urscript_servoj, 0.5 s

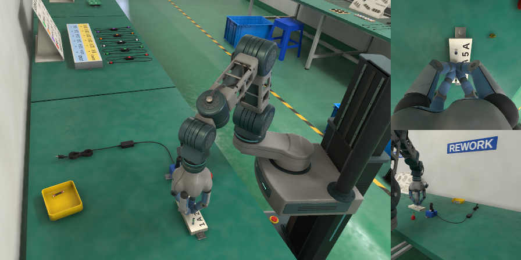R joints 15 -64 14 109 0 57 -102, 457 228 842, 0 0 -100, -87 49 0, 1, tips 0 -10 158, 10 0 158, 0 10 158, -11 0 158. Torso joints 473. Base. Camera 565 812 1543, -14 -80 -58, -99 11 9
servoj([0.2697, -1.1222, 0.2526, 1.8938, -0.0043, 0.9931, -1.7769])
rq_move(253)
set_thumb([0.000, -0.010, 0.158])
set_index([0.010, 0.000, 0.158])
set_middle([0.000, 0.010, 0.158])
set_ring([-0.011, 0.000, 0.158])
set_torso([0.473])
set_base([0.000, 0.000, 0.0000])

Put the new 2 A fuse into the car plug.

servoj([0.2574, -1.1078, 0.2018, 1.8509, -0.0049, 1.0865, -1.7783])
rq_move(255)
set_thumb([0.000, -0.004, 0.155])
set_index([0.001, 0.000, 0.152])
set_middle([0.000, 0.000, 0.153])
set_ring([-0.002, 0.000, 0.154])
set_base([0.000, 0.000, 0.0002])
